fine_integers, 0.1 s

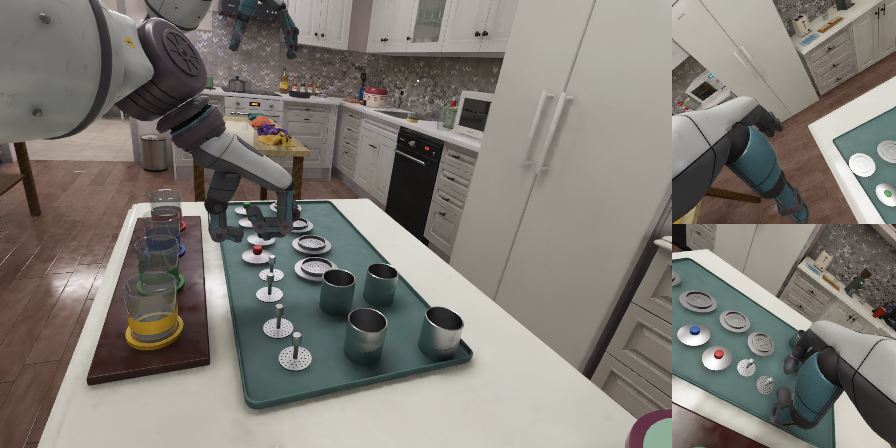R 704 -316 107, 0 0 -100, 100 -4 0, 14, tips 24 32 134, 26 78 136, 8 54 93. L 818 189 384, 0 0 -100, -100 0 0, 119, tips 22 14 152, 30 -130 154, 6 -130 154. Camera 607 -798 353, 39 83 -39, 92 -38 11
70434,-31627,10687,-22666,-21750,87,1365,2419,3214,13351,2622,7825,13557,818,5414,9302,81847,18895,38372,-22187,22208,6,11900,2155,1361,15192,2991,-12960,15360,581,-13012,15448

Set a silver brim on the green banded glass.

72783,-30836,9761,-22700,-21771,36,750,2380,3675,13331,2636,7625,13550,816,5421,9299,81855,18925,38361,-22193,22215,0,11900,2155,1361,15192,2991,-12960,15360,582,-13011,15448
